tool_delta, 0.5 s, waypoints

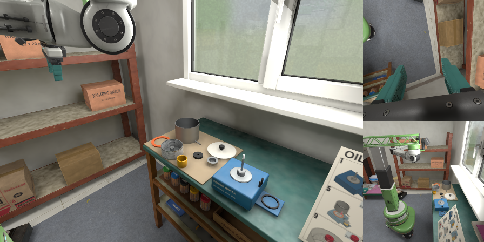R -548 128 765, -30 93 20, -64 -35 68, 65. Base. Camera 562, -1 43 90, 100 2 0

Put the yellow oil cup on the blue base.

R451473561485496527500 B500500500
